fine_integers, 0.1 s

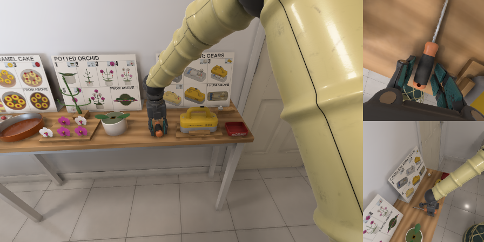R 684 211 22, 0 1 -100, 37 -93 -1, 48. Camera 136 13 513, 78 12 -61, 16 -99 0
68353,21116,2158,-30740,-5826,-5,4839

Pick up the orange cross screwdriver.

68368,21114,2137,-30743,-5824,-17,837
